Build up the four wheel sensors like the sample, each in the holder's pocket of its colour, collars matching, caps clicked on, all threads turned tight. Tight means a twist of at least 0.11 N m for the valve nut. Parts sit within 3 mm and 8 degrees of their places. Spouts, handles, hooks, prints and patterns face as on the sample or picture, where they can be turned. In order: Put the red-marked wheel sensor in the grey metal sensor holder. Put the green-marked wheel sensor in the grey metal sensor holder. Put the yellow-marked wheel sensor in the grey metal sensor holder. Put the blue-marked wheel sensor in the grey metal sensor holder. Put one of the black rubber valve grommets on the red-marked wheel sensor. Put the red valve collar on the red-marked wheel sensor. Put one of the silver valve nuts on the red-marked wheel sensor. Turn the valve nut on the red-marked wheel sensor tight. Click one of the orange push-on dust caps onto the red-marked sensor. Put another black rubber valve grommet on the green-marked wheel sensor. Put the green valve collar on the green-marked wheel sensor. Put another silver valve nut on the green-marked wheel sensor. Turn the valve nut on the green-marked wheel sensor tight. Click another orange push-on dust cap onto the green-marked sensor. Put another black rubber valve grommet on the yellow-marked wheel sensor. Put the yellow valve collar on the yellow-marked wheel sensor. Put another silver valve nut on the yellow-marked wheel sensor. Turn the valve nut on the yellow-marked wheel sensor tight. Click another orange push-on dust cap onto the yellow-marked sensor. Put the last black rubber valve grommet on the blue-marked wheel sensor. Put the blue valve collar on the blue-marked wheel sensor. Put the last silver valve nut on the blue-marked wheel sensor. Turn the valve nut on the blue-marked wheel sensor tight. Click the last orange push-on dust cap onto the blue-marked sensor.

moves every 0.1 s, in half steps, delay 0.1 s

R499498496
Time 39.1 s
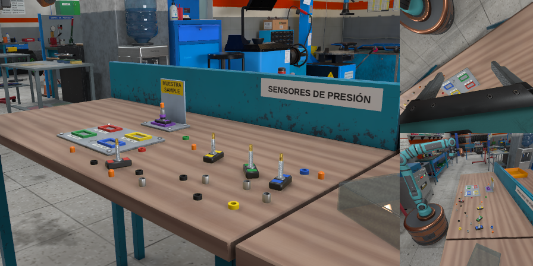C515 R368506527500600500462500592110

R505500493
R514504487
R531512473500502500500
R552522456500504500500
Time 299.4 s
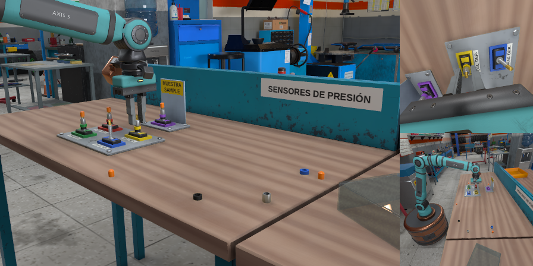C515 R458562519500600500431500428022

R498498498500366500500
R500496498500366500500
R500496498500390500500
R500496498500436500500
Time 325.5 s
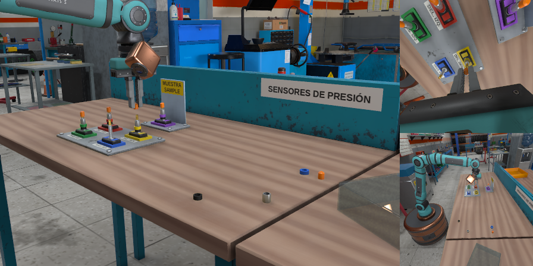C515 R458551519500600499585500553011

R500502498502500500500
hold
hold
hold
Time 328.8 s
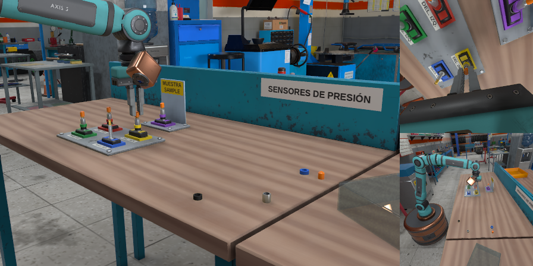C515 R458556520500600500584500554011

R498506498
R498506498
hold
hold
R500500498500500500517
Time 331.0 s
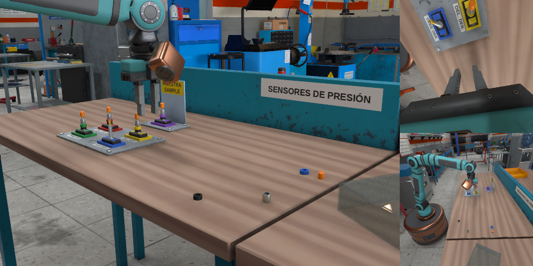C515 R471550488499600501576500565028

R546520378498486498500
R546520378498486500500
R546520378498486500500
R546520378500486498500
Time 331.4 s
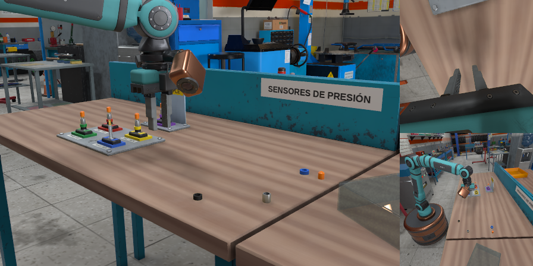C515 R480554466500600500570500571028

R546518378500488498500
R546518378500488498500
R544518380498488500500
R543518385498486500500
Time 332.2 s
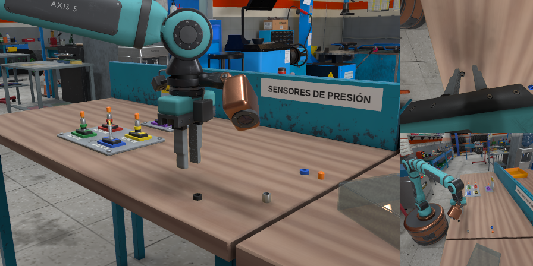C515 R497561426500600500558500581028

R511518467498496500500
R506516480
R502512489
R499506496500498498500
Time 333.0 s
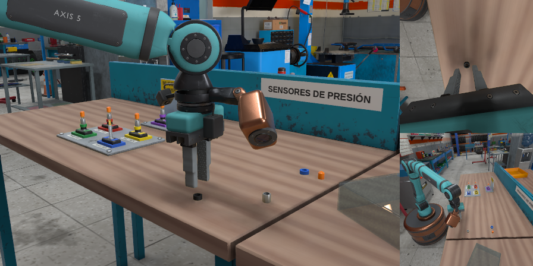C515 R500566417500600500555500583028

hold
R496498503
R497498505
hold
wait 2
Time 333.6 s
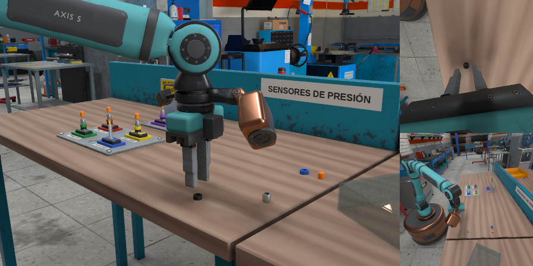C515 R500566418500600500555500583028

R496502503
R496510501
R496520501
R498528500
R498526500
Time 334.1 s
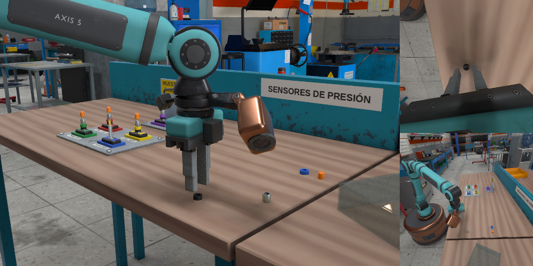C515 R500569418500600500555500583028

R498520500
R498510500
hold
hold
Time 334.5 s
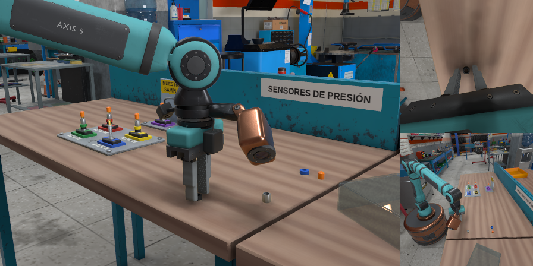C515 R500573418500600500555500583028

hold
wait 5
R496496501500500500497
R496496501500500500496
hold
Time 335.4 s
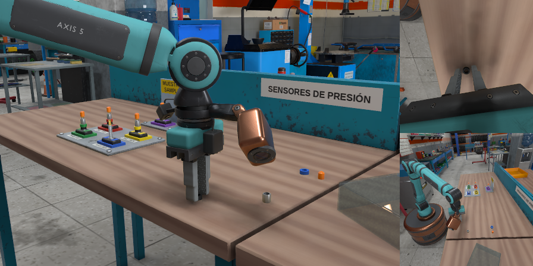C515 R500573418500600500555500583024

R498496500500500500497
hold
R498498500500500500497
R498498500
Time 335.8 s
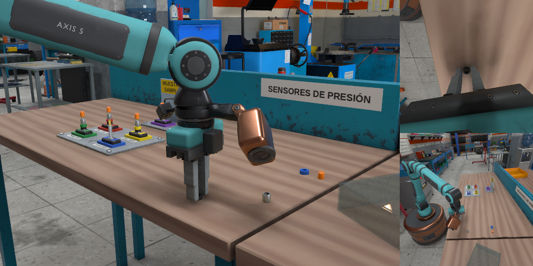C515 R500573418500600500555500583018

R498498500500500500497
hold
R498496500500500500497
hold
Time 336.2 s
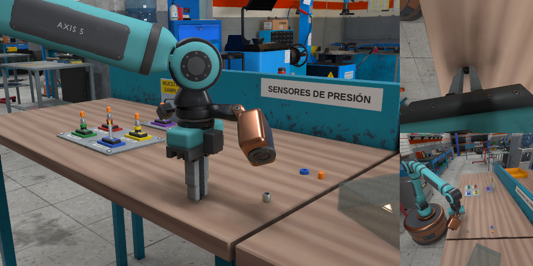C515 R500573418500600500555500583015

R498496500500500500497
hold
hold
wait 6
R496486503
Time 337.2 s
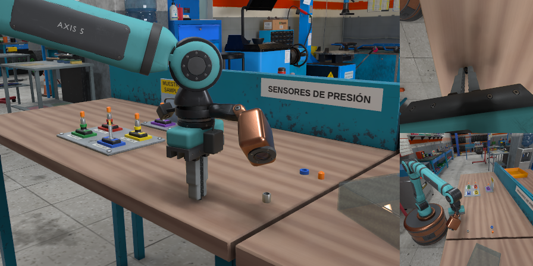C515 R500573418500600500555500583009

R494472509
R480454531500498498500
R463446557500494498500
R442450586500488500500
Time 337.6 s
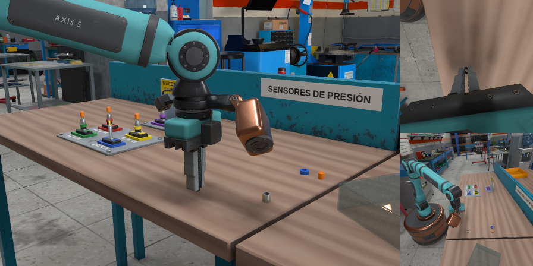C515 R498568421500600500555500584009

R431460602500486500500
R428470613500484500500
R426474616500484500500
R424474616500484500500
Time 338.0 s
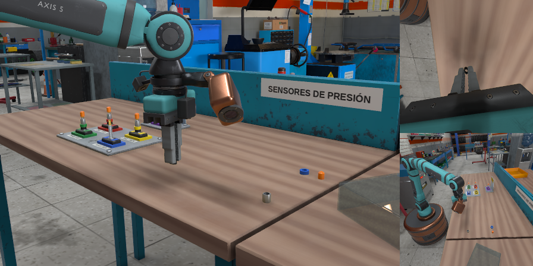C515 R486561438500600500547500588009

R424476616500484502500
R424474616502484502500
R424476616502484502500
R424476616502484500500
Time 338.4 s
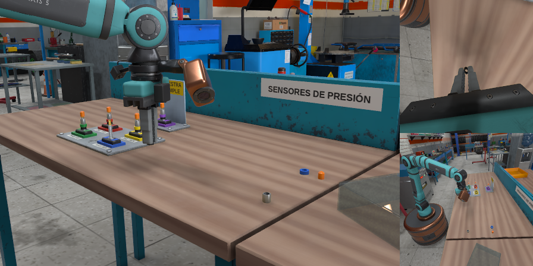C515 R475558456500600499539501592009

R424476616500484500500
R426476616500484500500
R426474616502484500500
R427476611502484500500
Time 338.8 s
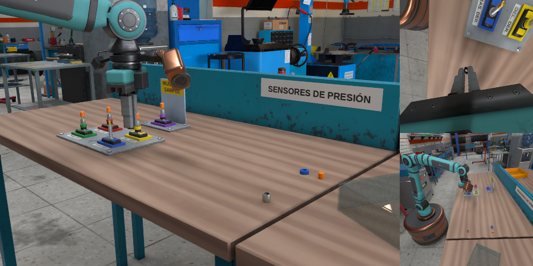C515 R460553479500600499529501596009

R430476607502486502500
R440482592500488502500
R451486578500490502500
R463496557502492500500
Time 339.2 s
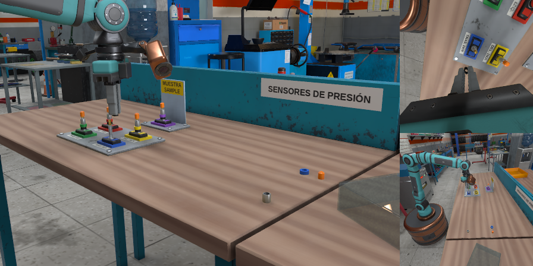C515 R448550497500600499520501598009

R474504540502494500500
R483508524
R490510512
R495508505
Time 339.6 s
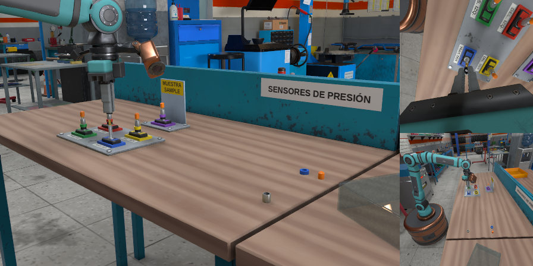C515 R443551504500600500517500599009

hold
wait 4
R499498496
R501498494
hold
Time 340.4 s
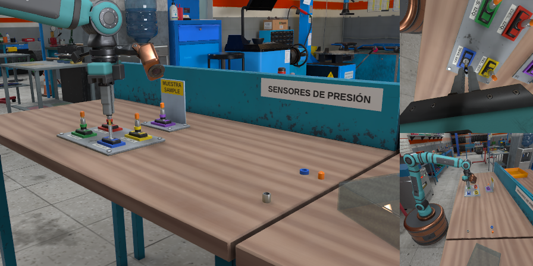C515 R443552505500600500517500599009

hold
hold
R498502498
R498508500
R498512500
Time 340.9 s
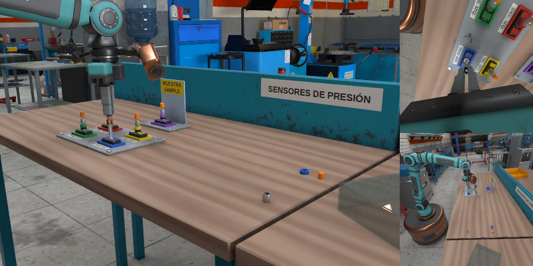C515 R443552504500600500517500599009

R500512500500492500500
R500508498500452500500
R500506498500408500500
R498502498500378500500
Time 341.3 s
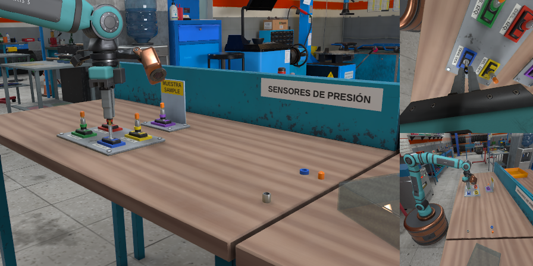C515 R443554505500600500514500599009

R498502498500368500500
R498500498500366500500
R500502498500364500496
R500502498502364502509
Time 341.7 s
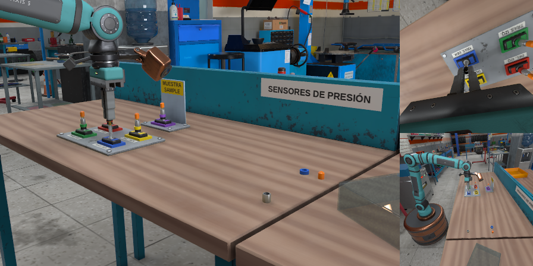C515 R443555505500600499437501577011

R498504498502370502509
R498506498500394502509
R498510498500426500509
R498510498500460500509
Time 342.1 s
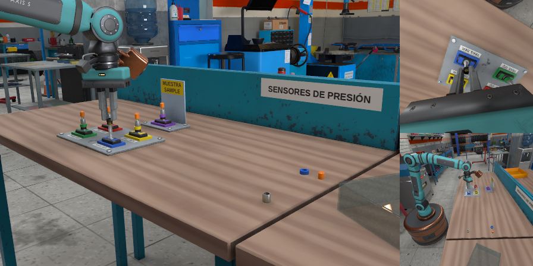C515 R443556505500600500400500510014

R498506498500484500509
R500502498500496500509
hold
R500500498500502500509
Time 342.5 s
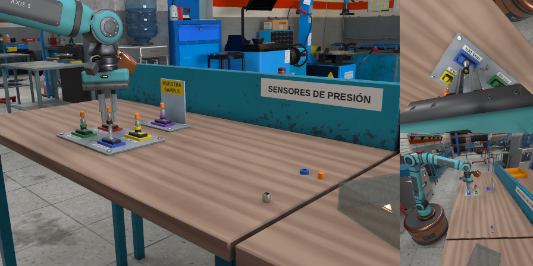C515 R443557505500600500400500492014

hold
hold
R498508498
R498518498
R498530498500500500509
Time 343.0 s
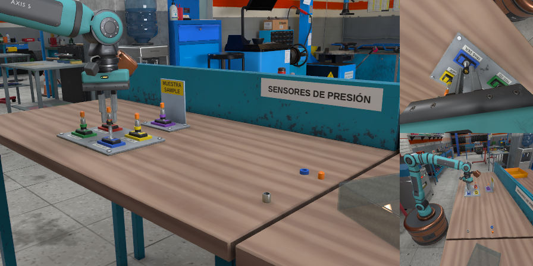C515 R443558505500600500400500492015

R500538500
R500538498
R498536498
R498528498502502500500
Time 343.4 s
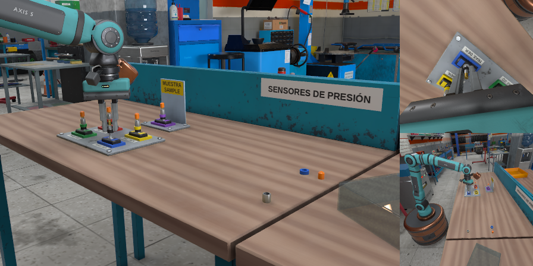C515 R443564505500600499400500491015

R498520498
R500512498
hold
hold
R500504498500502500517
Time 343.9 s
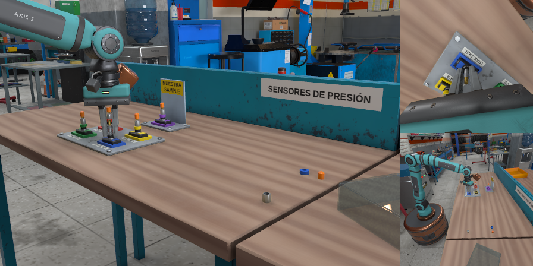C515 R443567505500600500400500492015

hold
hold
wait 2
R498498498
R498488498
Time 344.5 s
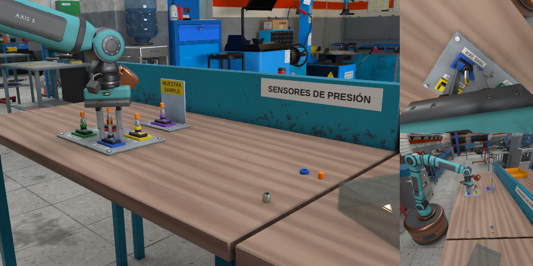C515 R443568505500600500400500492032

R498478498
R498456498
R498432498500498500500
R504416497
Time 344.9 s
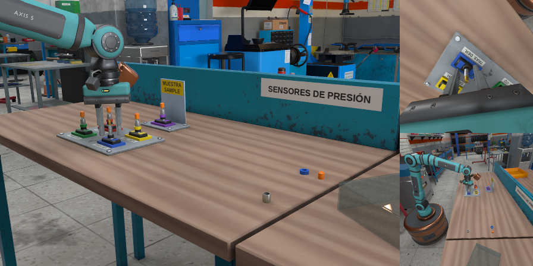C515 R443565505500600500400500492032

R513416493500496500500
R533434481500494500500
R562456465500492500500
R589480449500492500500
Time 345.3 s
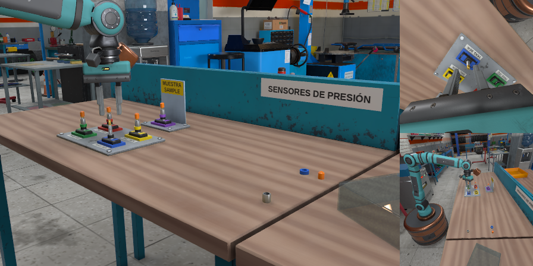C515 R445551504500600500401500490032

R608498441500492500500
R613508435500490500500
R613514435500490500500
R613514435500490500500
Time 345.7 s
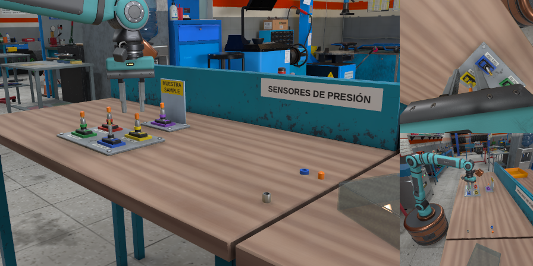C515 R463549495500600500401500485032

R616514437500490500500
R616514437500490498500
R616516437500490498500
R613516435498490498500
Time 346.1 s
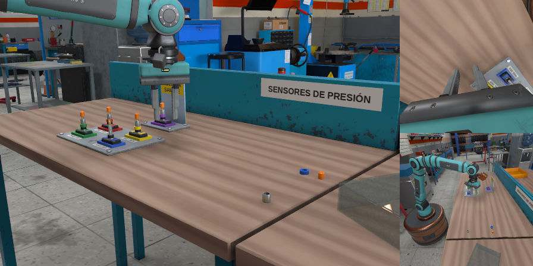C515 R484552484499600501402499478032

R615516435498490498500
R616514437500490498500
R616514437500490500500
R614514437500490500500
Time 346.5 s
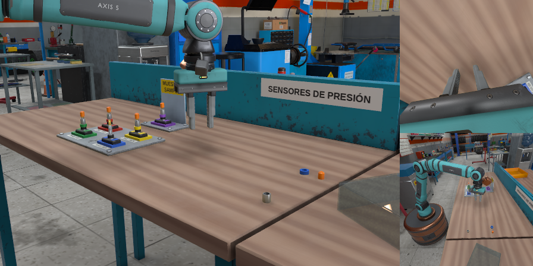C515 R504555473500600500404500472032

R614516437500490500500
R614514437500492498500
R614514437500492498500
R612514440498490498500
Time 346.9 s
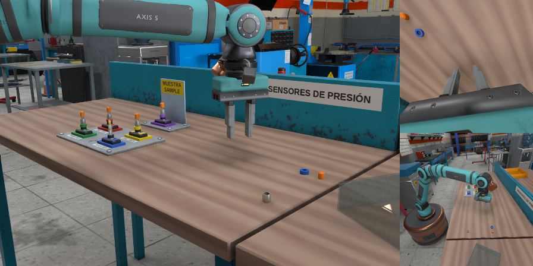C515 R525558462499600501406499467032

R606514441498490498500
R594514450500492498500
R577514457500494498500
R557514468500496500500
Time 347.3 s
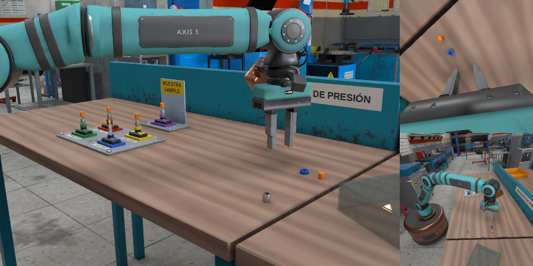C515 R545561452500600500408500461032

R541516479500496500500
R524516487
R513512493
R504508497
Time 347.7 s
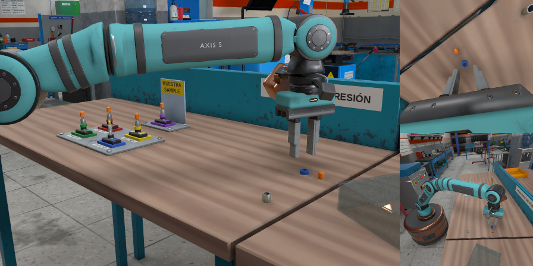C515 R554565448499600501409500459032

R500504500
hold
hold
hold
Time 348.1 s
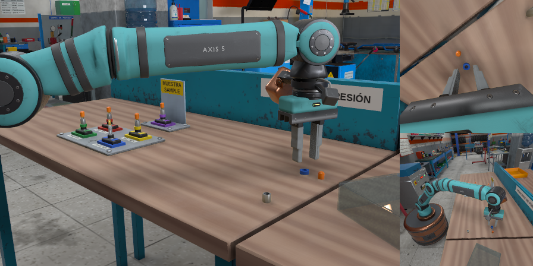C515 R555566447500600501409500459032

hold
hold
hold
R495496503
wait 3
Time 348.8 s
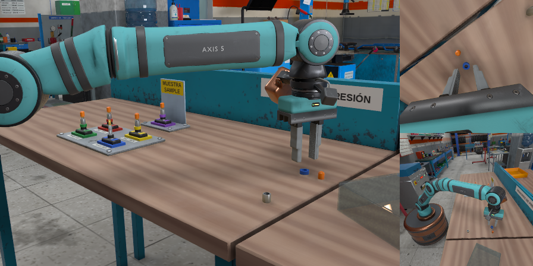C515 R554566447500600501409500459032

hold
R498504502
R498510502
R498522502
R496526503
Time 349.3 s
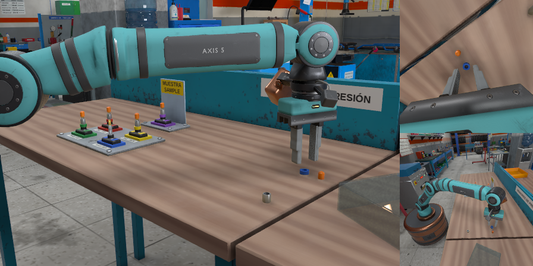C515 R554568448500600501409500459032

R496526503
R498520500
R498512500
hold
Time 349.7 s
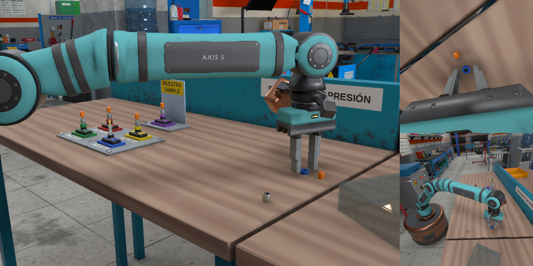C515 R554573448500600500409500459032

hold
hold
R498496500500500498468
hold
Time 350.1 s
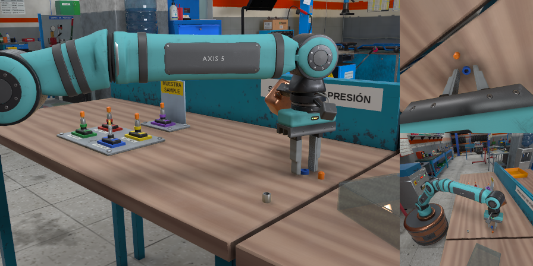C515 R554573448500600501409500459032

hold
R496498501
R496492501
R494480501
R480464510500498500500
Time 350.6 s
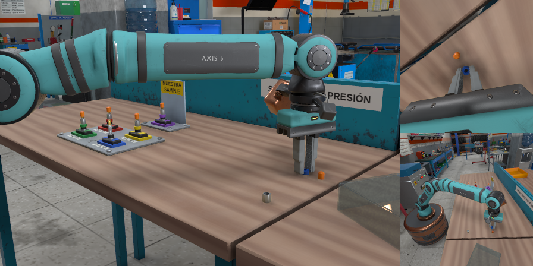C515 R554573448500600500409500459017

R456452524500496500500
R425448540500492500500
R400454551500490500500
R386466561500488500500
